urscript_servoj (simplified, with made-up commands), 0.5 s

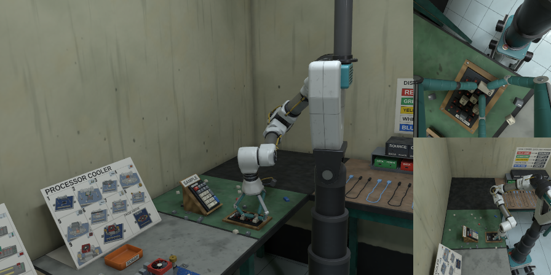R joints 48 35 -103 126 44 -95 19, 290 -95 13, -4 -20 -98, 17 96 -20, 23, tips 0 -18 168, 16 9 168, -16 9 168. Torso joints 505. Base. Camera -156 1266 724, 42 -88 -24, -91 -42 -6
servoj([0.8455, 0.6050, -1.7985, 2.2048, 0.7684, -1.6580, 0.3278])
rq_move(221)
set_thumb([0.000, -0.018, 0.168])
set_index([0.016, 0.009, 0.168])
set_middle([-0.016, 0.009, 0.168])
set_torso([0.505])
set_base([0.000, 0.000, 0.0000])

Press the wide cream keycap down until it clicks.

servoj([0.8036, 0.7457, -1.7805, 2.2753, 0.6563, -1.4415, 0.2652])
set_index([0.015, 0.009, 0.168])
set_base([0.000, 0.000, 0.0003])
